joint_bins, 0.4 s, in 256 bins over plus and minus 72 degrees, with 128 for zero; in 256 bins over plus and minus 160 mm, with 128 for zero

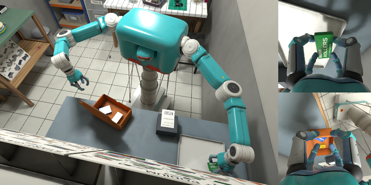R joints 71 54 -46 92 96 -101 -79, 492 -228 955, -8 21 -97, -64 74 21, 39, tips 0 -26 124, 27 0 123, 0 26 124, -27 0 124. L joints 57 71 -49 42 89 -82 -122, 520 642 844, 12 -4 -99, 24 97 -1, 52, tips 0 32 123, 35 0 122, 0 -33 123, -32 0 122. Torso joints 377. Base. Camera 821 360 1747, -47 -27 -84, -48 88 -2

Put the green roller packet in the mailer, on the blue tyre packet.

128 128 128 128 128 128 128 78 128 128 128 128 128 128 128 128 128 128 128 128 127 139 129 169 129 125 171 75 128 128 128 128 128 128 128 128 128 128 128 128 127 128 128 128
